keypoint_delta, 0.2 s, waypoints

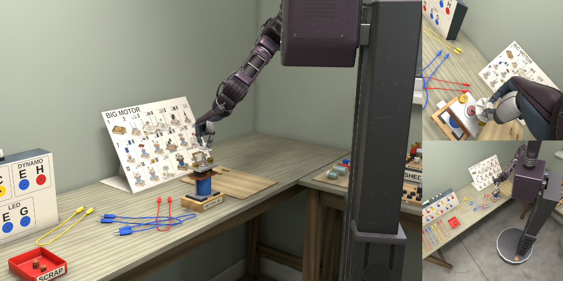R -18 398 1432, 0 100 0, -86 0 52, 4, tips 13 28 105, 13 52 105, 6 38 53, -8 36 47, -18 35 43. Base. Camera 599, 0 26 97, 100 0 0

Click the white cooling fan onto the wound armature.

R493505493496500501503500495t501514496i502486495m500499501r500499500l500500500 B500500500
